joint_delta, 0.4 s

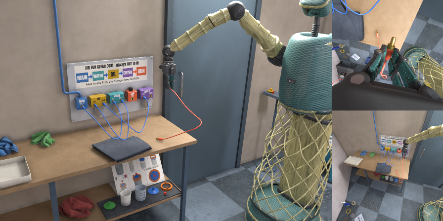R joints 129 3 -29 82 30 -56 51, 819 -481 1176, -1 9 -100, -100 2 1, 16. Torso joints 824. Base. Camera 1908 1176 1774, -50 -78 -36, -85 53 3

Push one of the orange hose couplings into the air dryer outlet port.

R449575484468499532441484 B500500500
